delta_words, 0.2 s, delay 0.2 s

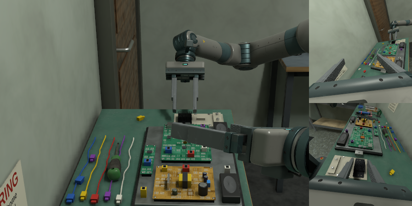R 83 584 1344, -6 63 -78, -100 0 7, 53. L 83 338 680, -63 20 75, 76 31 57, 128. Base. Camera 629, -1 39 92, 100 2 0

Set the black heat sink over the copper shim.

R down 18 away 1 tipaway 0 L right 0 tipaway 0 B500500500
